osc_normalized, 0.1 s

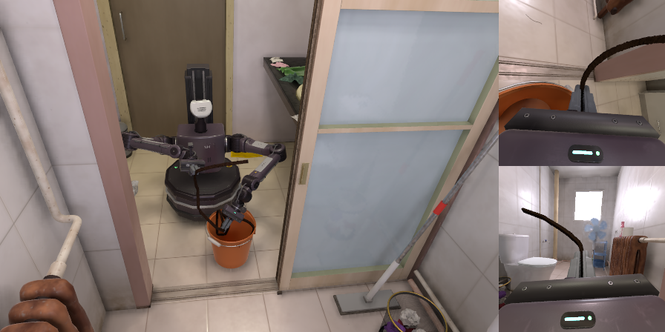R 645 -25 727, 95 16 28, 12 -98 15, 4. L 625 98 338, 48 -57 -67, -17 -81 57, 4. Camera 1818 22 1556, -82 13 -56, 13 99 4

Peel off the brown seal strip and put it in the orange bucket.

[0.109, 0.003, 0.016, 0.003, 0.002, 0.003, 0.99, 0.112, -0.001, -0.014, 0.011, 0.006, -0.004, 0.99]
